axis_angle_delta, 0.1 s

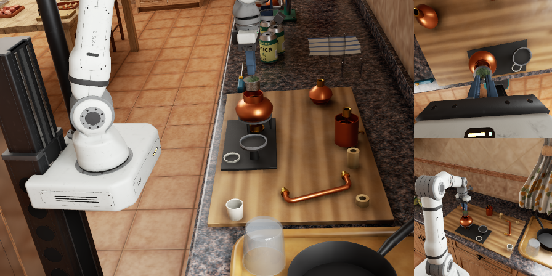R 472 192 216, 0 0 -100, 1 -100 0, 13. Camera 683 -1153 784, -23 84 -50, 97 20 -11

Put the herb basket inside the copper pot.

position: -0.1 0.1 -2.6; rotation: 0.85 0.52 -0.08 0.1; gripper: 0.8
